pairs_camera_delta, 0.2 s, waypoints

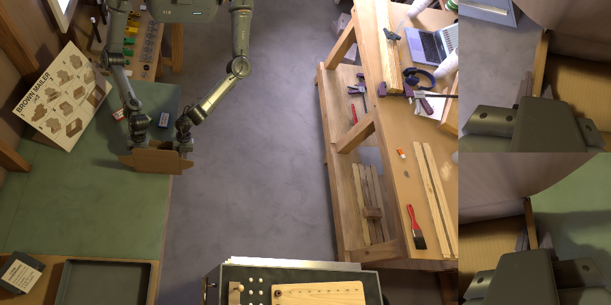R -439 43 1420, -21 84 50, -97 -11 -22, 18. L -229 42 1458, -13 84 53, -99 -7 -13, 13. Base. Camera 2238, 15 -43 -89

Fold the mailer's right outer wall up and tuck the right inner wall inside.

R: position x=-3 y=+5 z=+16 rotation rx=+0.0 ry=-1.2 rz=+1.2 grip=-6 | L: position x=+2 y=+0 z=+2 rotation rx=-1.4 ry=+0.0 rz=+0.2 grip=-7 | base forward=+0 left=+0 turn_left=+0.0
